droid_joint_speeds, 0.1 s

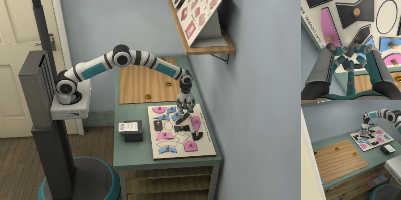R joints -3 58 62 -1 57 -110, 764 32 88, 5 -1 -100, -39 92 -3, 33, tips 0 -24 146, 23 -8 147, 14 20 146, -14 20 147, -24 -8 147. Torso joints 673. Base. Camera 432 -1518 1353, 5 80 -60, 100 -7 -1

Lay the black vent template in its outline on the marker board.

[-0.32, 0.03, -0.07, -0.01, -0.05, 0.43, 0.79, 0.000, 0.000, 0.000, 0.000, 0.000, 0.000, 0.000, 0.000, 0.000, 0.000, 0.000, 0.000, 0.000, 0.000, 0.000, 0.000, 0.000, 0.000, 0.00]
